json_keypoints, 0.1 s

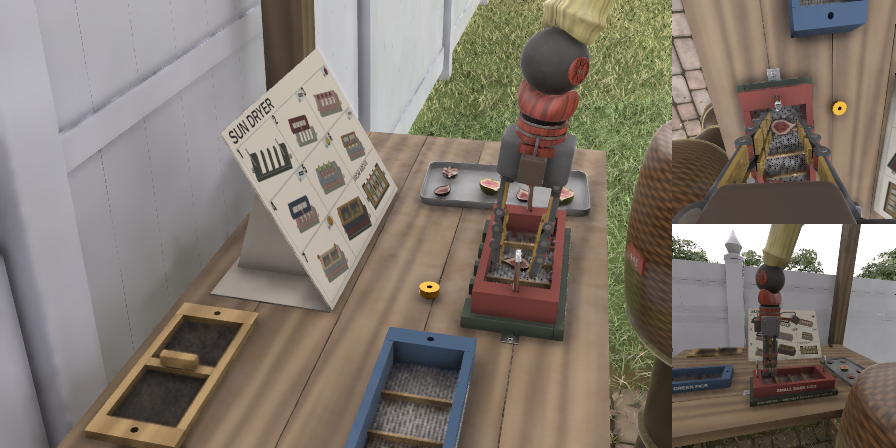R 435 131 93, 7 -4 -100, 91 -40 8, 40. Camera 737 1114 672, -4 -88 -47, -100 6 -2
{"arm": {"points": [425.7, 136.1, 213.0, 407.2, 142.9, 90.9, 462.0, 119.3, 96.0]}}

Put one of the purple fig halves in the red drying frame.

{"arm": {"points": [426.0, 134.8, 197.6, 408.2, 141.3, 75.6, 461.4, 118.4, 80.5]}}
